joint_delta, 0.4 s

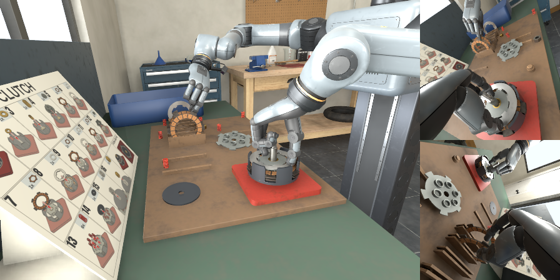R joints 67 77 -68 116 80 -37 -29, 626 -155 120, 49 -11 -87, 21 98 0, 5, tips 25 27 124, 25 62 124, 6 35 76, -12 33 68. L joints 43 69 -38 113 92 -63 -19, 558 174 84, 0 0 -100, -43 90 0, 31, tips 17 -11 124, 26 -73 125, 6 -44 71, -13 -40 63. Torso joints 579. Base. Camera 850 540 310, -35 -86 -38, -92 40 -6

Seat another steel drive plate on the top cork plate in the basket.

R500500500499501500499499t500500500m500500500r500500500 L504493499493507494483517t500510499i501485500m500500504r500500504 B500500499
